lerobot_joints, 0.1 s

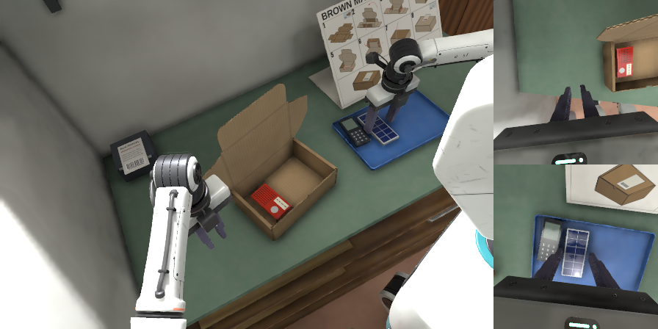R joints 110 64 -111 109 -88 81 -119, 452 -331 30, 10 -3 -99, -29 -96 0, 66. L joints 111 47 -95 92 105 -99 44, 480 254 148, 0 0 -100, -3 -100 0, 23. Torso joints 295. Base. Camera 146 326 833, 50 -30 -81, -67 -72 -15
{"right_j1.pos": 110.1, "right_j2.pos": 64.1, "right_j3.pos": -111.4, "right_j4.pos": 109.1, "right_j5.pos": -88.2, "right_j6.pos": 81.4, "right_j7.pos": -119.5, "right_grip.pos": 52, "left_j1.pos": 111.5, "left_j2.pos": 46.9, "left_j3.pos": -95.5, "left_j4.pos": 92.3, "left_j5.pos": 105.3, "left_j6.pos": -99.4, "left_j7.pos": 44.2, "left_grip.pos": 18, "t1.pos": 295.5, "forward.pos": 0.0, "left.pos": 0.0, "turn_left.pos": 0.0}

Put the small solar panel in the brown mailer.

{"right_j1.pos": 108.9, "right_j2.pos": 64.2, "right_j3.pos": -111.8, "right_j4.pos": 109.6, "right_j5.pos": -89.3, "right_j6.pos": 80.1, "right_j7.pos": -118.9, "right_grip.pos": 52, "left_j1.pos": 111.5, "left_j2.pos": 46.9, "left_j3.pos": -95.5, "left_j4.pos": 92.3, "left_j5.pos": 105.3, "left_j6.pos": -99.4, "left_j7.pos": 44.1, "left_grip.pos": 18, "t1.pos": 295.5, "forward.pos": 0.0, "left.pos": 0.0, "turn_left.pos": 0.0}
